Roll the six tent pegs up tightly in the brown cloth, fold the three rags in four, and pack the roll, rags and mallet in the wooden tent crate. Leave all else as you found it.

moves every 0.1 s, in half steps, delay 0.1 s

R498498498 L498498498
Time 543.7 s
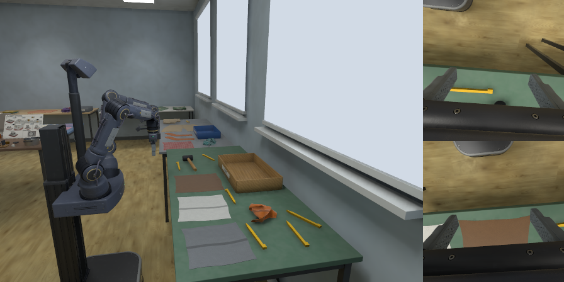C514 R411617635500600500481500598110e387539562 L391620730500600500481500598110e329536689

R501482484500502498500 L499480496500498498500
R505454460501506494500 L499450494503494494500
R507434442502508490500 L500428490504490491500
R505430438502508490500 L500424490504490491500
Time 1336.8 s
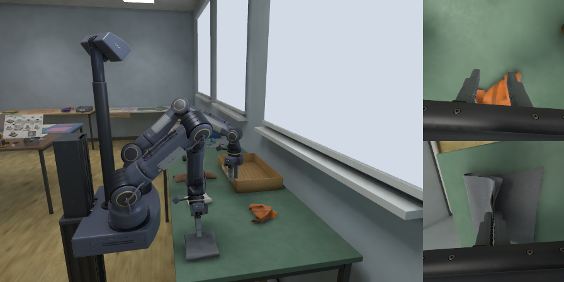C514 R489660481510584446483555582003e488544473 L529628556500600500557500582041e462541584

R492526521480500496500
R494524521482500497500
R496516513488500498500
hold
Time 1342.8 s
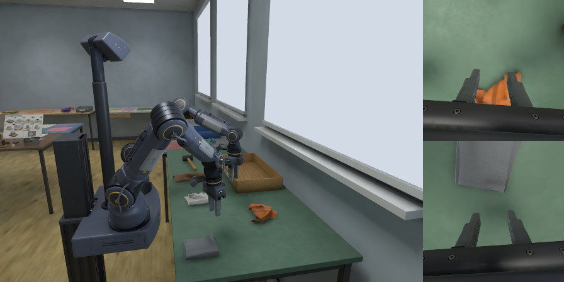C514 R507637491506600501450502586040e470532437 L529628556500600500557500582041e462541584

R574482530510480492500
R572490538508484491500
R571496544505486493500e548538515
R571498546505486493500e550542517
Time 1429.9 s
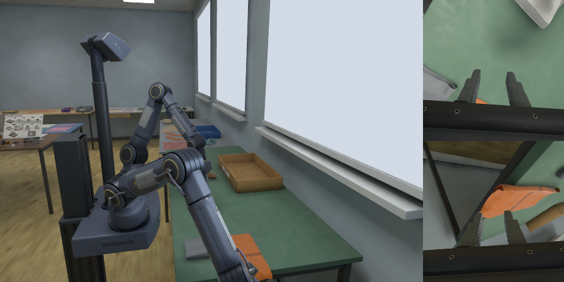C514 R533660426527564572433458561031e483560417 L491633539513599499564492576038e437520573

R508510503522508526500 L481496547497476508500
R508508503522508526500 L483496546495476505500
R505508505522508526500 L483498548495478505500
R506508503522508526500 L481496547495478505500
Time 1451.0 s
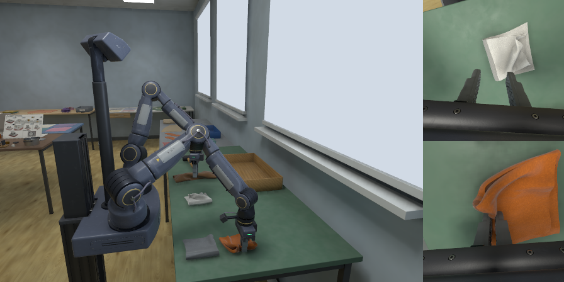C514 R534670475499600506480494598006e486560506 L480631574499599490510510599038e423519588

R497502506
R497500506
hold
hold
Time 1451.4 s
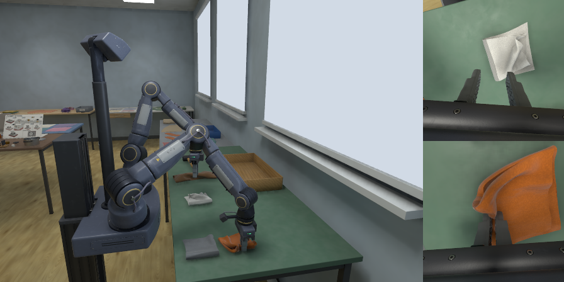C514 R534670476499600506480494598006e486560506 L480631574499599490510510599038e423519588

hold
R498502500500500500497
hold
hold
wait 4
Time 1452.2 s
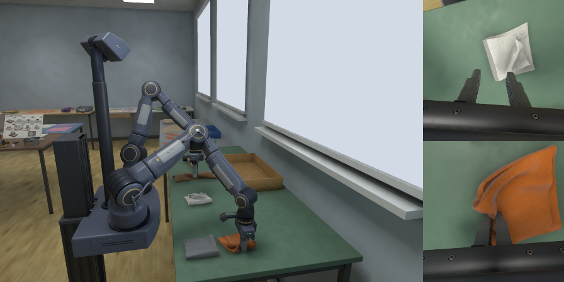C514 R534670476499600506480494598005e486560506 L480631574499599490510510599038e423519588

hold
hold
R497480506496500499500
R496462509494500499500
R496452511492500499500
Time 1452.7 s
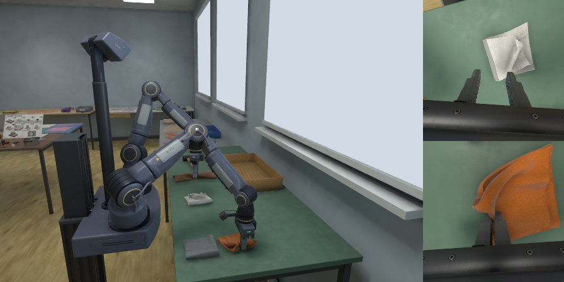C514 R533667477499600505480495598004e485559507 L480631574499599490510510599038e423519588

R496452511492502499500
R496450509
R497452508498500500500
R495452507
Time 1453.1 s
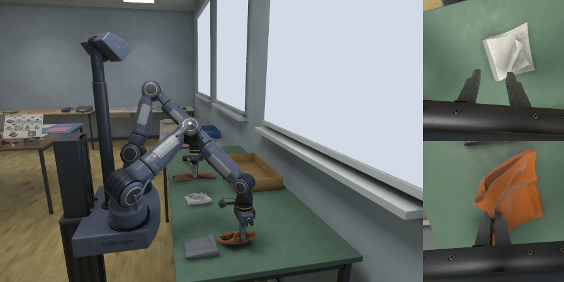C514 R533657479500600500481500598004e478555512 L480631574499599490510510599038e423519588

R497450508
R498452502
R501452496
R500452490
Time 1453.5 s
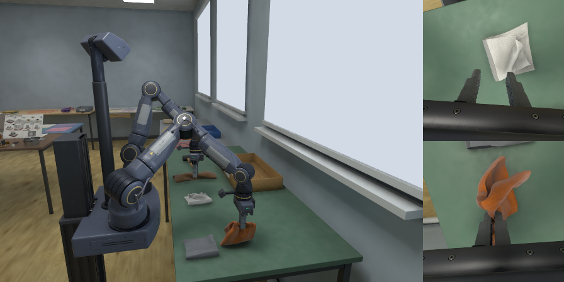C514 R533647481500600500480500598004e473550513 L480631574499599490510510599038e423519588

R500452488
R501452486
R501456486
R500472490
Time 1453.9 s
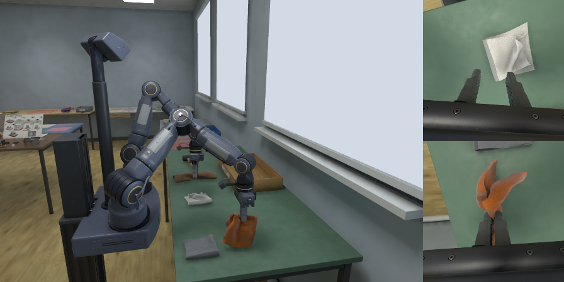C514 R533637478500600500481500598004e471545511 L480631574499599490510510599038e423519588

hold
R498498500
hold
hold
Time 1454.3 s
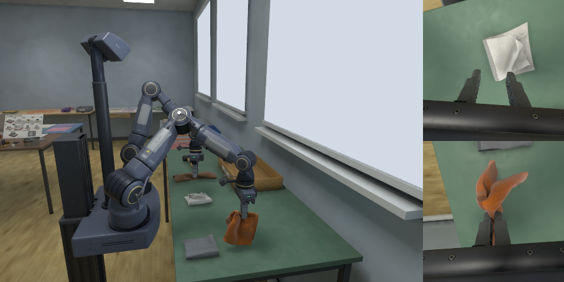C514 R533635477500600500481500598004e470544510 L480631574499599490510510599038e423519588

hold
hold
hold
hold
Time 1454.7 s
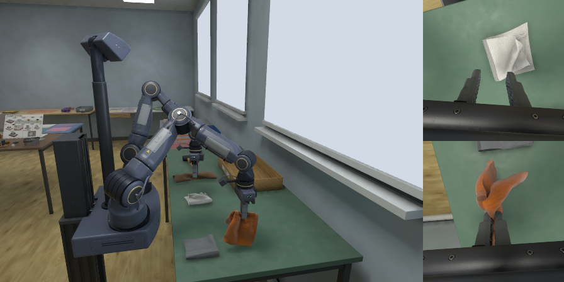C514 R533635477500600500481500598004e470544510 L480631574499599490510510599038e423519588

hold
hold
hold
hold
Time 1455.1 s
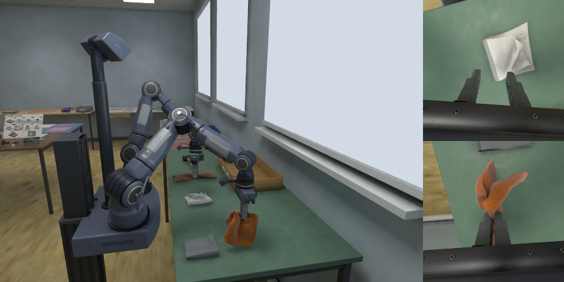C514 R533635477500600500481500598004e470544510 L480631574499599490510510599038e423519588

hold
hold
hold
hold
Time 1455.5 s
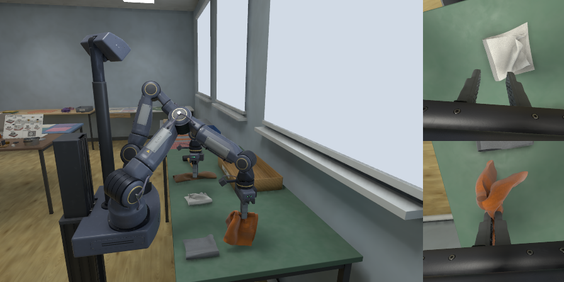C514 R533635477500600500481500598004e470544510 L480631574499599490510510599038e423519588

hold
R504496489500488500500 L503500470504498499503
R508494477500476498500 L507504442506496499500
R510494469500472498500 L507506426508496499500
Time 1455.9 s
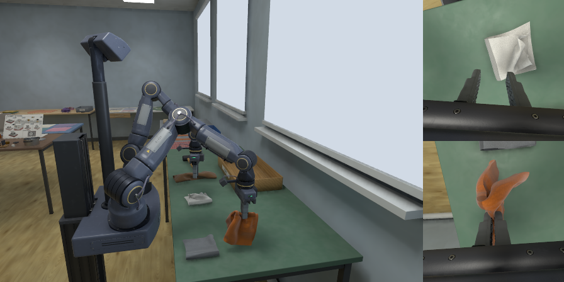C514 R534634476500600500475500597004e470544510 L480631570500600492509508599038e424519587

R509494471500472500500 L507508428508496499504
R509494473500472500500 L507508430506496499500
R509494473500472500500 L508508432506494499500
R509492473500472500500 L509506430508494499500
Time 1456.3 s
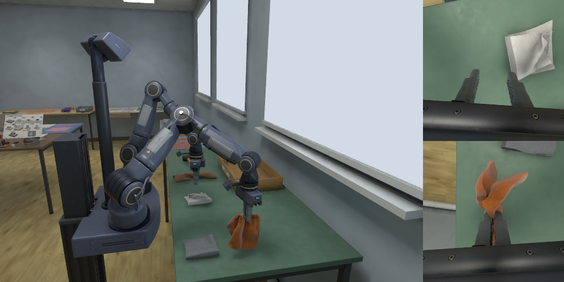C514 R536633470500600500455500589004e473542504 L482633555500600497506503600042e430519580

R509492473500472500500e512490468 L509506430508496499500
R509494473500472498500 L507506430506496499500
R509494471500472498500 L506508432506496499503
R509492473500472500500 L506508432504494501500
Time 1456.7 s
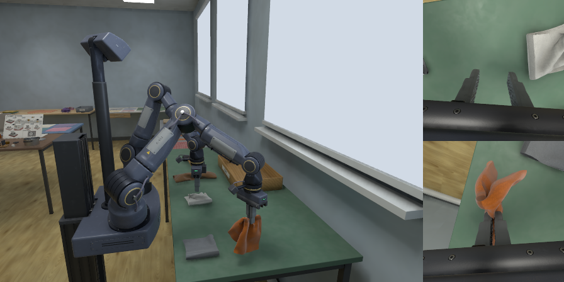C514 R539632465500600501438500578004e475540498 L484635540500600503502497600042e437520569

R509492473500472500500 L508508432502492500500
R509494475500472500500 L506510432502492500500
R508494477498472500500 L506510432500492500500
R504494476498472500500 L507510430500492500500
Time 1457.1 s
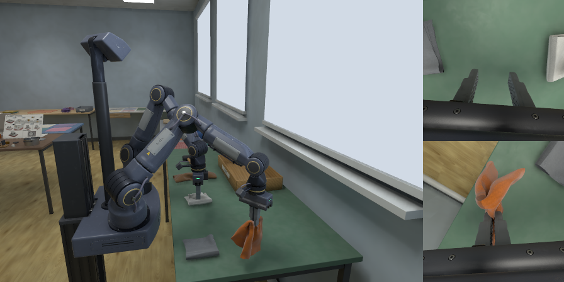C514 R541631459500600501423499563004e478539492 L486637525499600506496494600045e442522557

R502494478500472498500 L506510432500492498500
R502496478500472498500 L505510430498492498500
R502496478500472500500 L505510430498492500500
R502496480500472500500e510506488 L506512432500492500500
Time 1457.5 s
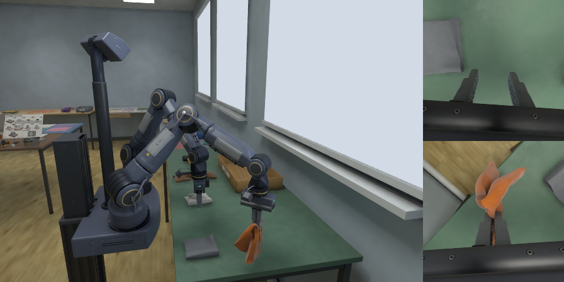C514 R542630454500600500411500546004e479538488 L488639510500600505490495599045e446526547

R502494480500472500500e511510496 L506512432500490500500
R502494480500472500500e512512500 L507510430498490500500
R502494480500472500500 L506510432498492500500
R502496480500472500500 L506516434500494500500
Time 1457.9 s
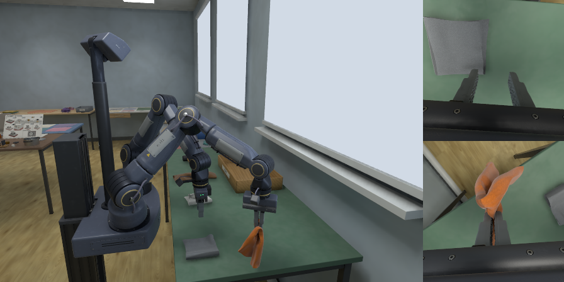C514 R543630449500600501404500527004e481539486 L490642495499600505483495598045e448531536

R502496478500472500500 L506520434500496500500
R502496478500472500500e510506490 L506526436
R504494480498472500500e511510498 L505530440
R502494480498472500500e509508494 L505532440
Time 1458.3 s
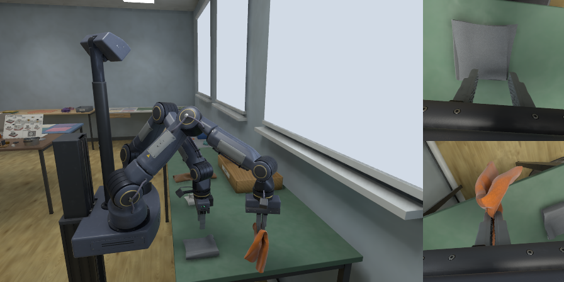C514 R544629444500600501400500506004e482540483 L491647481498600506481494598045e451538525

R501496482500472500500 L507530440
R502496480500472500500 L507530440
R501496482500474500500e508504487 L504528444
R500494488500482498500e507506495 L501518464e510532479
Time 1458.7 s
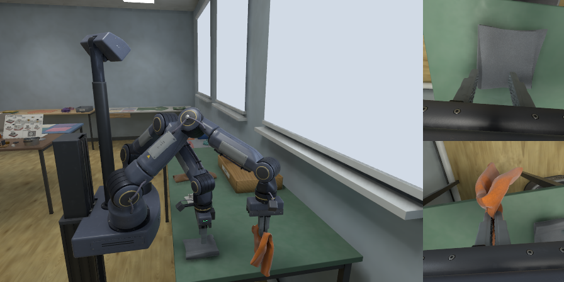C514 R545629440499600500401499485004e484540480 L493654468498600506481494598045e453548516

R498496498e504504501 Le507512497
Re502504498 L500500502
hold
hold
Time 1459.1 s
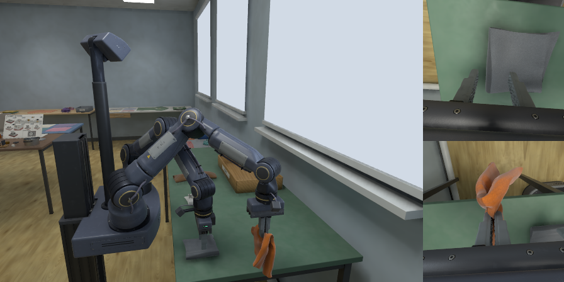C514 R545629439500600500402500480004e484541480 L493656465499600505481495598045e455552513

hold
L498498502
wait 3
L499522504500498498503
L503544505498498498500
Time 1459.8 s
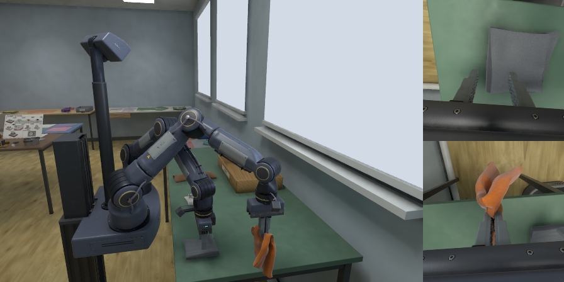C514 R545629439500600500402500480004e484541479 L494656465499600505481495598045e455552513

L501556504
L499550504
L498530502
hold
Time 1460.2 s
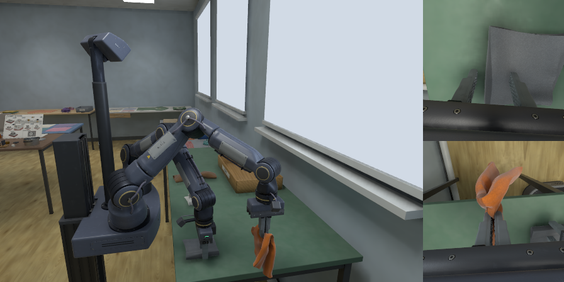C514 R545629439500600500402500480004e484541479 L494667465499600505480495598048e457558511

hold
L498498502
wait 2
L498500502
L498504502
L496508501
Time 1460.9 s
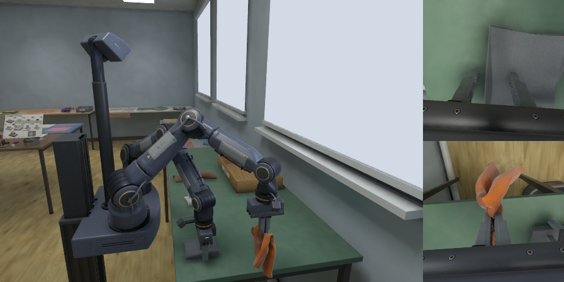C514 R545629439500600500402500480004e484541479 L494668465499600505480495598048e457559510

L496508501
L498506502
L498506502502500500500
L498504502
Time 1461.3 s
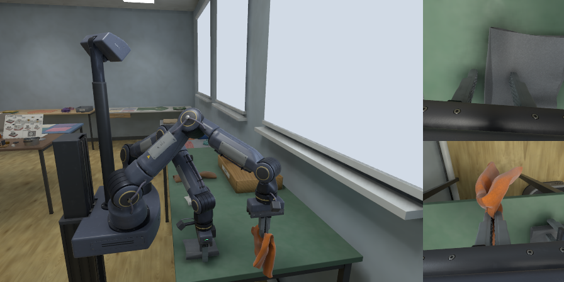C514 R545629439500600500402500480004e484541479 L494670465499600505480495598048e457560510

hold
L498500502
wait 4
L498500502498500500494
hold
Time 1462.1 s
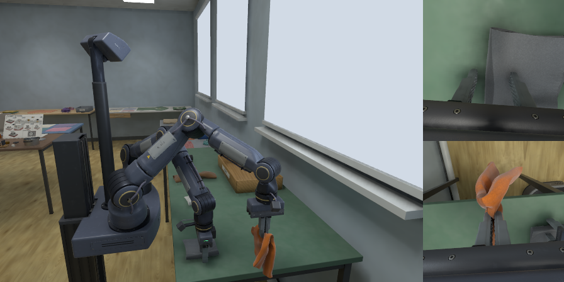C514 R545629439500600500402500480004e484541479 L494670465499600505480494598048e457561509

L498502502500500500500
hold
L498500502500500500495
L497500504
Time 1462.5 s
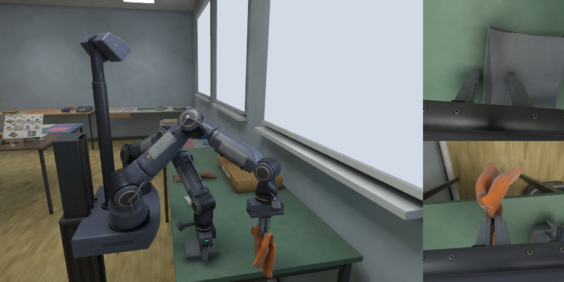C514 R545629439500600500402500480004e484541479 L494670465499600506480494598038e457561509

L497500506500500500494
L497500508
L497502508500500500493
L497500508
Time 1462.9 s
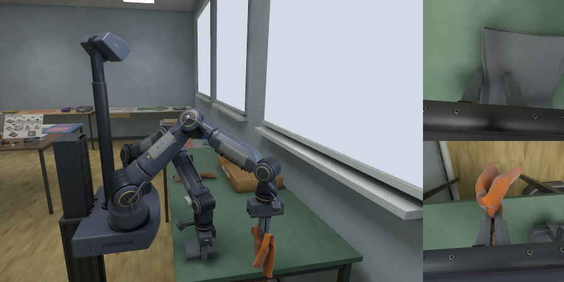C514 R545629439500600500402500480004e484541479 L494670466499600506480494598026e457560510

L497500508500500500495
L497500508
L497500508500500500494
L497500508
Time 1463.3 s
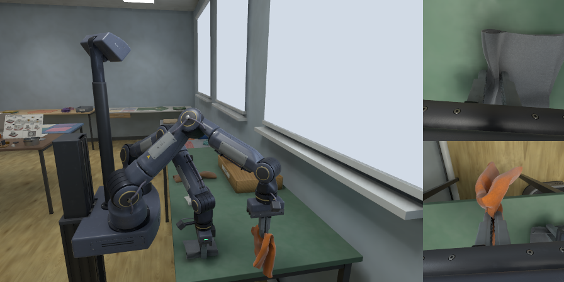C514 R545629439500600500402500480004e484541479 L493670467499600506480494598016e457560510

L497502508500500500494
L497500508
L496500509502500500497
L496502509
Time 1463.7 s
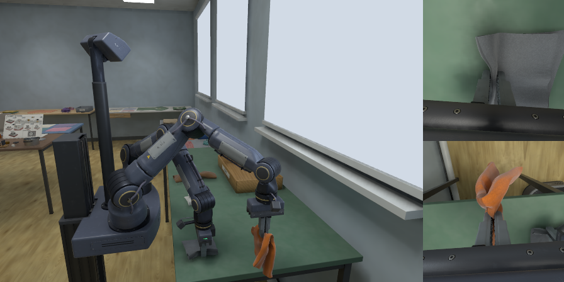C514 R545629439500600500402500480004e484541479 L493670468499600506480494598007e457559511

L496502509
hold
L497502508
L496500509
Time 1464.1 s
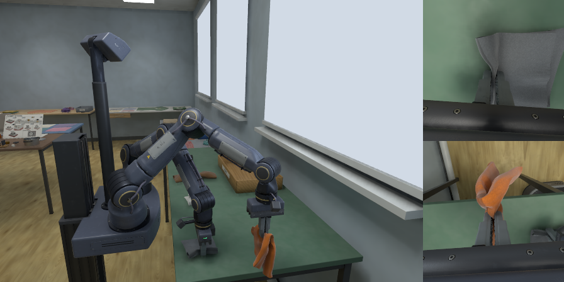C514 R545629439500600500402500480004e484541479 L493670469499600507480493598007e457559511

hold
hold
L497502504
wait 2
L497502504500500500497
hold
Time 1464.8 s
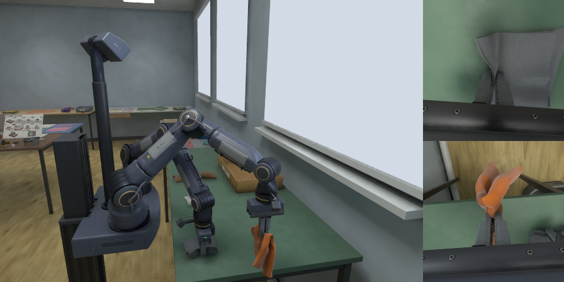C514 R545629439500600500402500480004e484541479 L493670470499600507480493598007e457558511

hold
hold
L497502504
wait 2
R498500502 L497482508496500497500
L496466513492500497500
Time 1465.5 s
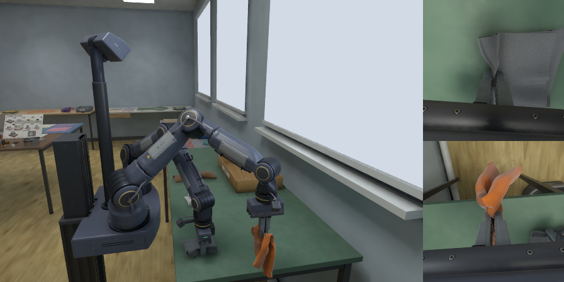C514 R545629439500600500402500480004e484541479 L493670470499600507480493598006e457558511

L495456515492500499500
L497454516492498499500
L497452514
L497454514
